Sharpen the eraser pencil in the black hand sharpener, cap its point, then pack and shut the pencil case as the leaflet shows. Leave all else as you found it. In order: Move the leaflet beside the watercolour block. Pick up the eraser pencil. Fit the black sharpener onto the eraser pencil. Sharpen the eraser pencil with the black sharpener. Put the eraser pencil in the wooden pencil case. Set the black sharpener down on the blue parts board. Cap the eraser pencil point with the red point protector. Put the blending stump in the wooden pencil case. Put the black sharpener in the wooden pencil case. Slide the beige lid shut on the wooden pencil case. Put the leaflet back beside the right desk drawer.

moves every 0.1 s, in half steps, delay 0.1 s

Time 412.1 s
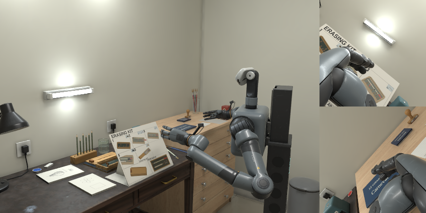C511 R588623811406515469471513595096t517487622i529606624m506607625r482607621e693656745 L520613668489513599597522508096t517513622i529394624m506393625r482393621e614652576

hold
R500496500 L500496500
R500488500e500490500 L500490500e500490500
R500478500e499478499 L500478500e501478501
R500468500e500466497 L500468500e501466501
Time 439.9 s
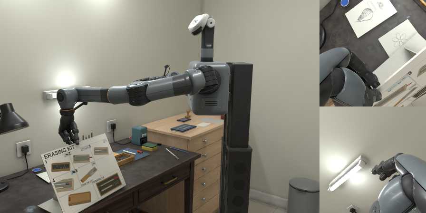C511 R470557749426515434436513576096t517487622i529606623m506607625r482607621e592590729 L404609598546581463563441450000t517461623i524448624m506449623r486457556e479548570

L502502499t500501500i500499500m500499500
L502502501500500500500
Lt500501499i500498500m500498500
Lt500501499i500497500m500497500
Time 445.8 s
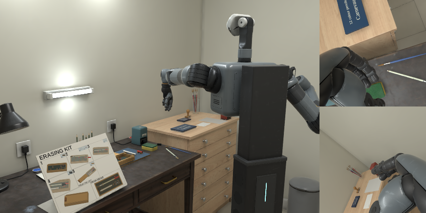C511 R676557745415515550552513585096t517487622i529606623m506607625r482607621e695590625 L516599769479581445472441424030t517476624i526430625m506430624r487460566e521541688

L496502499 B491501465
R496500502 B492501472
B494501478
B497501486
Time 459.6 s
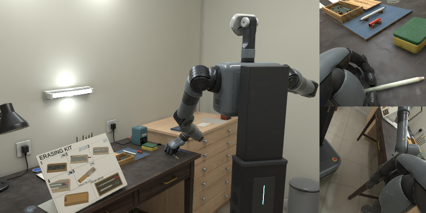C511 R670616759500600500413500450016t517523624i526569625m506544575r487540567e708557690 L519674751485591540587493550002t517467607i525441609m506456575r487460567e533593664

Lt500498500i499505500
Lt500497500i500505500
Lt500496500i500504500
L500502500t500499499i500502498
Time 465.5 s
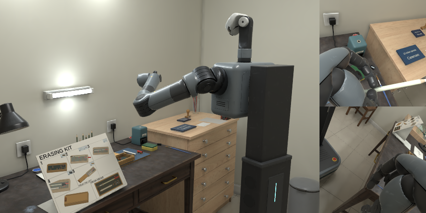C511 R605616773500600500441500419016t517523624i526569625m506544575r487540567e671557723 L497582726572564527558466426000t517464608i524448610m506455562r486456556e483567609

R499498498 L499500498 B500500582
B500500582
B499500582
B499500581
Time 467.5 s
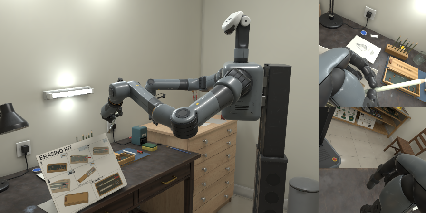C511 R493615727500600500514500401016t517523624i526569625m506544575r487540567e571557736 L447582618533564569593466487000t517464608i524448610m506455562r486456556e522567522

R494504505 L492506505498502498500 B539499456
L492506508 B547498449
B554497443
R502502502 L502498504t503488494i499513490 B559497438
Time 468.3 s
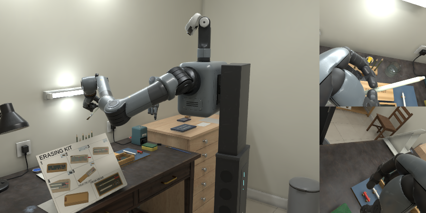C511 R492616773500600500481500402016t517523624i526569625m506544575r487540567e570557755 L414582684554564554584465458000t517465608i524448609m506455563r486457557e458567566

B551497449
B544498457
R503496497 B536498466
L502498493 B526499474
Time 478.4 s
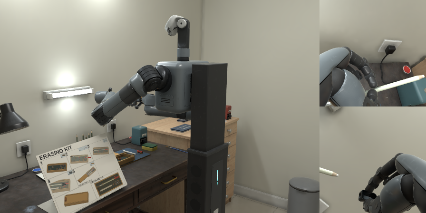C511 R449594774465563570446426540001t517534623i525560625m506545564r486543557e569601733 L426610751564561546574465443000t517465608i524448610m506455563r486457557e431581625

R484508483 L508510508
R491506491
R497502497500498500500 L501500502
hold
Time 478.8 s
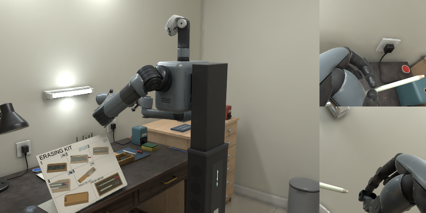C511 R446595771465560572447424538001t517534623i525560625m506545564r486543557e564602731 L428611752564561546574465443000t517465608i524448610m506455563r486457557e432582626

hold
hold
R497502499499498498500
R495504498497494499500
R492504497496494500500
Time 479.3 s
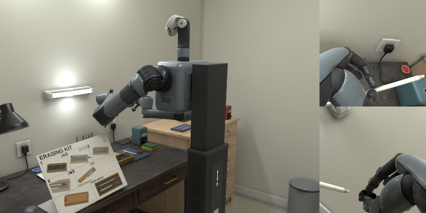C511 R446595771464561571447424538001t517534623i525560625m506545564r486543557e565602731 L428611753564561546574465443000t517465608i524448610m506455563r486457557e432582626

R492504497494494501500
R492504497494494501500
R493504499496494500500
R493504499496492500500
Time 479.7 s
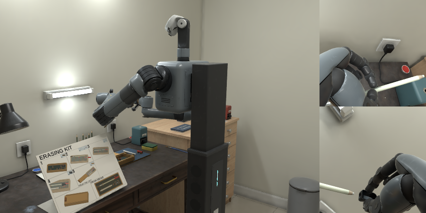C511 R444596770461564567445426538001t517534623i525560625m506545564r486543557e565602732 L428611753564561546574465443000t517465608i524448610m506455563r486457557e432582626

R492506497496492500500
R493506494497496499500
R495504494
R495504494
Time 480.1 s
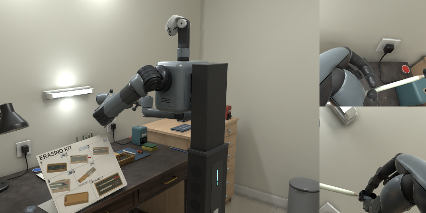C511 R442598769458565563443427538001t517534623i525560625m506545564r486543557e565601732 L428611753564561546574465443000t517465608i524448610m506455563r486457557e432582626

R494504492
R496504491
R497504493
R495506494
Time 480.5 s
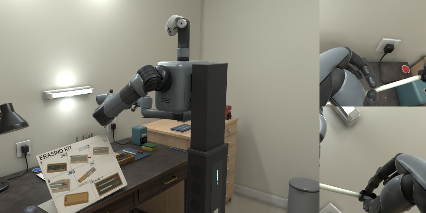C511 R441598768458566563443427538001t517534623i525560625m506545564r486543557e564602732 L428611752564561546574465443000t517465608i524448610m506455563r486457557e432582626

R494506492
R494504492
R494504492
R494504492
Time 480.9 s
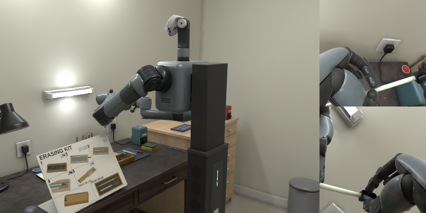C511 R440600766459566563443427538001t517534623i525560625m506545564r486543557e562602731 L428611752564561546574465443000t517465608i524448610m506455563r486457557e432582626

R496504491
R500500500t504513496i499485494 L500500500t504485492i499514490
Lt504484491i499515489
hold
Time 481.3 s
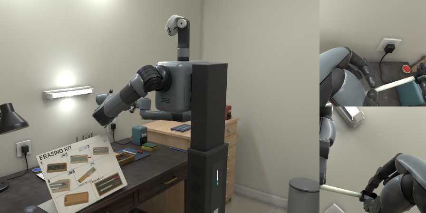C511 R439600765459565563443427538001t516535623i525560625m506545564r486543557e562603730 L427612752564561546574465443000t518465608i524448610m506455563r486457557e432582626

hold
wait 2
R502500499t503511497i499488496 Lt503486492i499513490r500500499
Rt501504499i500495499 Lt503488494i499511492m500500499
Rt500499500i500501500
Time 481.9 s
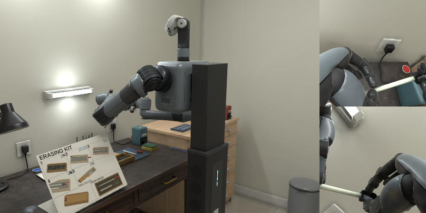C511 R440600766458566563443427538002t517534623i525560625m506545564r486543557e562603730 L427612752564561546574465443000t517465608i524448610m506455563r486457556e432582626

R501500502t500499500
Rt500498500i500501500
Rt500498500i500502500
Rt500494500i500505500m500500501r500500501
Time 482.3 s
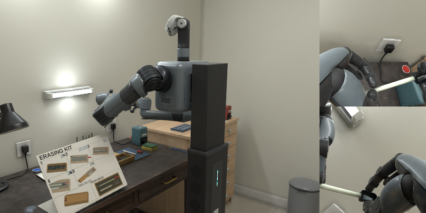C511 R440600766458566563443427538005t516532623i525562625m506545564r486543557e562603730 L427612752564561546574465443000t518465608i524448610m506455562r486457556e432582626

Rt501489500i501511500m500499505r500499505
Rt501488500i501511500m500500506r500499505
Rm500500506r500499505
Rm500500505r500499505
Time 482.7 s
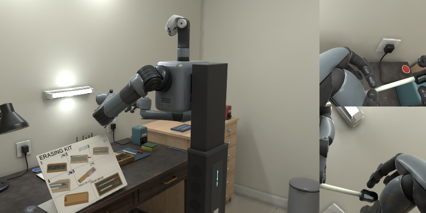C511 R440600766459566563443427538022t517520623i526573625m506545569r487542561e562603730 L427612752564561546574465443000t517465608i524448610m506455562r486457556e432582626

Rt500498500m500499505r500499504
Rr500499503
hold
hold
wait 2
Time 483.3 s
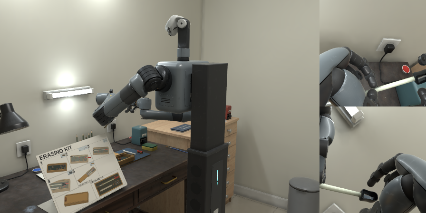C511 R440600766458566563443427538025t517518623i526575625m506544575r487540567e562603730 L427612752564561546574465443000t517465608i524448610m506455562r486457556e432582626

hold
R500498500497500499500
R500494504476498491500
R498490510454494481500
R495492509445494479500e463488521
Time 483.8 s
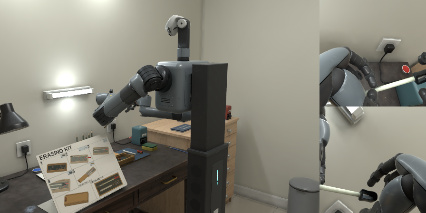C511 R440600766461575554439435546025t517518623i526575625m506544575r487540567e561603730 L427612752564561546574465443000t517465608i524448610m506455562r486457556e432582626

R495496509441498480500e453484523
R495498509439502481500
R497498508438506484500
R499500507439510486500
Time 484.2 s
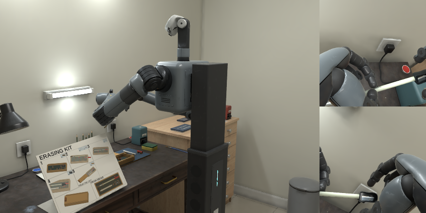C511 R439600767473595515432470567025t517518623i526575625m506544575r487540567e552600734 L427612752564561546574465443000t517465608i524448610m506455562r486457556e432582626

R499502507440512487500
R500502509438516488500
R500502509439520490500
R500504509442524493500
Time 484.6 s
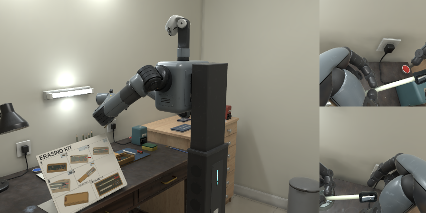C511 R439600768481594472439511578025t517518623i526575625m506544575r487540567e540597735 L427612752564561546574465443000t517465608i524448610m506455562r486457556e432582626

R501506508445526494500e472486506
R502506505445530494500e487486515
R504506505447534495500e495488513
R504506505450536496500e501494508
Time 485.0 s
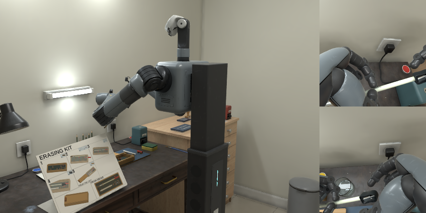C511 R439601768475575439457548577025t517518623i526575625m506544575r487540567e533594736 L427612752564561546574465443000t517465608i524448610m506455562r486457556e432582626

R506506504453540497500e506500504
R507506501455542496500e513506499
R506506499457542497500e515510493
R504504500475528498500
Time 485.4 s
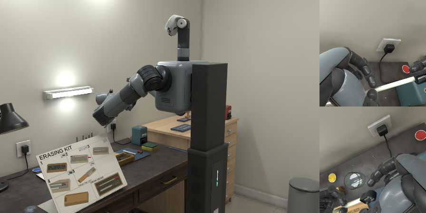C511 R440601768455551427481574564025t517518623i526575625m506544575r487540567e534593737 L427612752564561546574465443000t517465608i524448610m506455562r486457556e432582626

R503502501491510500500
hold
hold
R499498498t500502500i500498500
R501498497t500505500i500495500
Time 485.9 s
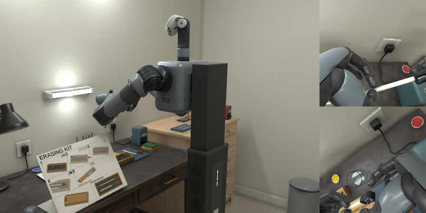C511 R440602768449546427486579559025t517518623i526575625m506544575r487540567e535595736 L427612752564561546574465443000t517465608i524448610m506455562r486457556e432582626

hold
Rt500504500i500495500
Rt500504500i500495500
Ri500495500
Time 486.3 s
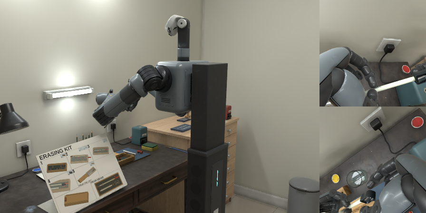C511 R440601768449546427486579559018t517522623i526570625m506544575r487540567e535595735 L427612752564561546574465443000t517465608i524448610m506455562r486457556e432582626

Rt500504500i500495500
Rt500504500i500495500
Rt500504500i500495500
Rt500504500i500495500
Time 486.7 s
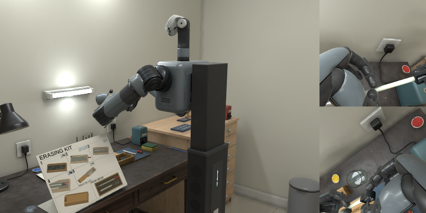C511 R440601768449546427486579559010t517527624i525563625m506544575r487540567e535595735 L427612752564561546574465443000t517465608i524448610m506455562r486457556e432582626

Rt500504500i500495500
Rt500504500i500495500
Rt500504500i500494500
Rt500504500i500494500
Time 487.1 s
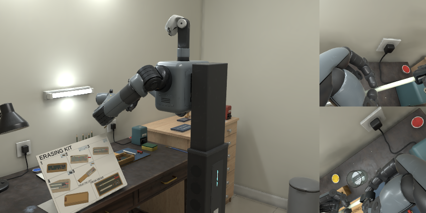C511 R440601768449546427486579559002t517532624i524557625m506544575r487540567e535595735 L427612752564561546574465443000t517465608i524448610m506455562r486457556e432582626

Rt500505500i500498500
Rt500505498i499494497
Rt501509497i499489495m500500497r500500497
Rt502514495i499484493
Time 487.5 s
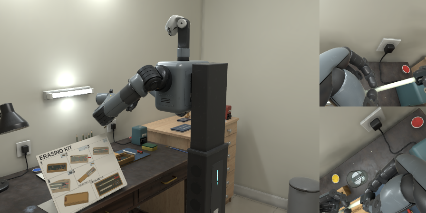C511 R440601768449546427486579559000t517534624i524555626m506544575r487540567e535595735 L427612752564561546574465443000t517465608i524448610m506455562r486457556e432582626

Ri499486494m500500497r500500497
Rt503514496i499486494m500500497r500500497
R497502493499502498500i499486494m500500497r500500497
R495504489494506492500m500500497r500500497
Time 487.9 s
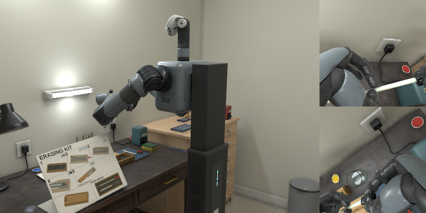C511 R440601768449546427486579559000t515535623i524553625m506544571r487540563e535595735 L427612752564561546574465443000t517465608i524448610m506455562r486457556e432582626

R494502487477518469500t505514495i499485493m500500497r500500497e484476527 Lt503487493i499512491m500500501r500500501
R494498487460532444500i499484493m500500497e475448557 Lt503485492i499514489
R495498494452542432500m500500497r500501498e470428570 Lt504483490i499516487
R497500497455540433500m500500497r500501498e472422565 Lt505481489i499518486
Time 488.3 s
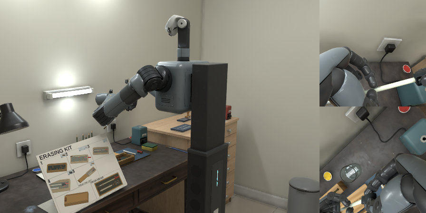C511 R439601766449546427513588546000t515535623i524553625m506544567r487540559e532589741 L427612752564561546574465443000t516464608i524448610m506455563r486457556e432582626

R501500497473522459500m500501498e486446543 Lt506479488i499520484
R504500498493504490500t504511497i499488495r500501499 Lt506478486i498521481
R504500498502498504500t501504499i499496498m500500501r500500501e514494511
R501498497503496507500t500499500i500501500e516496512
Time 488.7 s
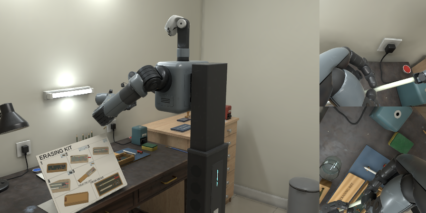C511 R439601767449547428546586523000t515535623i524553625m506545564r487542557e529579750 L427612752564561546574465443000t516464608i524448610m506455563r486457557e432582626

R500500500502496505500t500499500i500501500
R500502500502496504500t500498500i500502500e511496510
R501500502503498503500i500502500e515492513 L501498502
R503496503503498503500t501495500i501507500m500499502r500499501e514492511 Lt506481489i499519484m500500499r500500499
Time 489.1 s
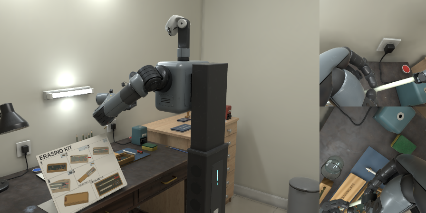C511 R440601766449546427542587526001t514533623i524555625m506544565r487541558e532578753 L427612752564561546574465443000t516464608i524447610m506455563r486457557e432582626

R504496505502498505500t502487500i501514500m500499505r500499505e514494511 Lt505486492i499515487m500499498r500499498
R503498503507494510500t503481500i502517500m500500506r500499506e517498510 Lt504490495i499512491r500499499
R502498504519482527500t501488500i501513500m500500506r500500506 Lm500499500
R501498502533470549500t500497500m500500505 Lm500501501r500500501
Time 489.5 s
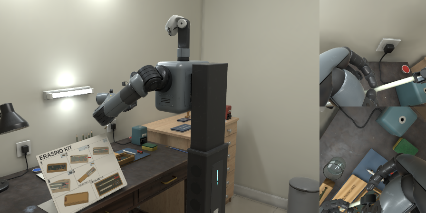C511 R440601767449546427537588530019t516520623i525568625m506543570r487540563e536577755 L428611752564561546574465443000t516464608i524448610m506454562r486457555e432582626

R502498499545460566500r500500502
R504498500552454578500
R503500503556452582500
R503502503556452582500
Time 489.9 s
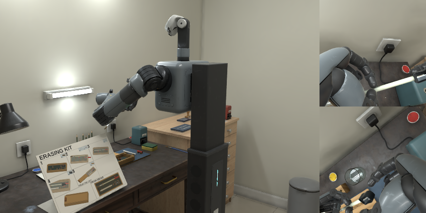C511 R440601767450546427484578560025t516517623i526575625m506543575r487540566e551585753 L428611752564561546574465443000t516464608i524448610m506455563r486457556e432582626

R502504505555452579500
R500504504551454576500
R498504505547458571500e509526472
R499504507545462567500
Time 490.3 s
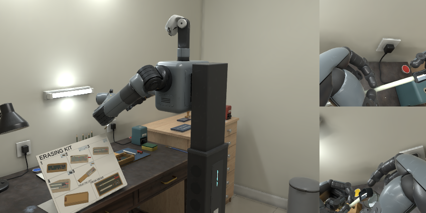C511 R440601767451547426427523564025t516517623i526575625m506543575r487540566e562592746 L428611752564561546574465443000t516464608i524448610m506455563r486456556e432582626

R498504505545462566500
R497502503545460566500
R496500502547458567500
R496500500551454571500
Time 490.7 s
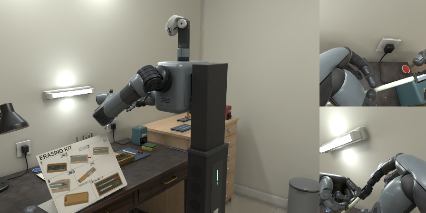C511 R440602768450546427414464536025t516517623i526575625m506543575r487540566e556595742 L428611752564561546574465443000t516464608i524448610m506455563r486456556e432582626

R494500501552452573500t500502500i500499500
R493496499545456567500
R494494496540464556500t501506499i500494499m500501499r500500499
R498494495528474538500t501500500i500499500m500501500r500500501
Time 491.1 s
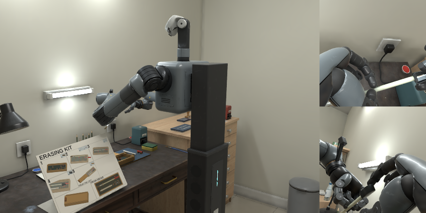C511 R439602769449546427442419489024t516518623i526574625m506543575r487540566e536586747 L427612752564561546574465443000t516464608i524448610m506455563r486456556e432582626

R500496496514486516500t501505500i500495500r500500499
Rt500500501i500500501m500500501r500500501
Rt500503500i500497500
Rt499499500i500501500
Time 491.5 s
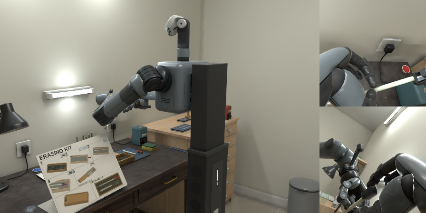C511 R438601768450546427460413473018t518522623i526570625m506544575r487540566e526577750 L427612752564561546574465443000t516464608i524448610m506455563r486456556e432582626

hold
Rt500502500i500498500
R498494496t500504500i500495500
R497490493t500504500
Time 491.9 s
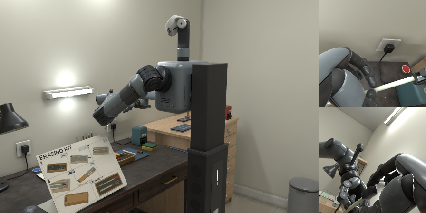C511 R438601768450546427459413472017t517523623i526569625m506544575r487540567e526576750 L427612752564561546574465443000t516464608i524448610m506455563r486456556e432582626

Rt500504500i500495500
Rt500503500i500495500
Rt500503500i500495500
Rt500503500i500495500 Lt505490495i499512490
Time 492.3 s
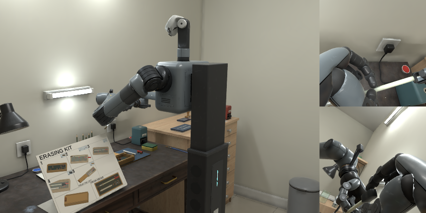C511 R438600767450547427459413472009t517528623i525563625m506544575r487540567e527578750 L428611752564561546574465443000t516464608i524448610m506455563r486456556e432582626

Rt500504500i500495500
Rt500504500i500495500
Rt500504500i500495500
Rt500504500i500494500
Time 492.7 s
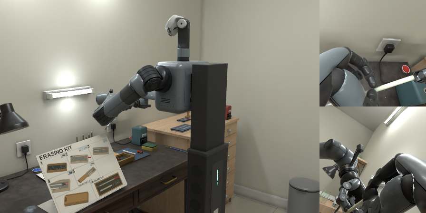C511 R438600767450547427459413472002t517532623i524557625m506544575r487540567e527578750 L428612752564561546574465443000t517464608i524448610m506455563r486456556e432582626

Rt500504500i500499499
Rt500502499i500495498
Rt501508498i499490496m500500498r500500498
Rt502513496i499484494m500500497r500500497
